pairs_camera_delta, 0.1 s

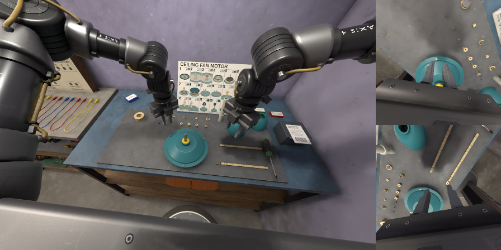R 176 20 494, -1 64 77, 55 64 -53, 41. L -98 -17 592, 0 65 76, 82 -43 37, 20. Base. Head 6 50. Camera 587, 0 -64 -77

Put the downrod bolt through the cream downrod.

R: position x=+67 y=+1 z=-10 rotation rx=+0.0 ry=+10.7 rz=+11.9 | L: position x=+62 y=-5 z=+28 rotation rx=+0.0 ry=+8.0 rz=+9.6 | base forward=+0 left=+0 turn_left=+0.0
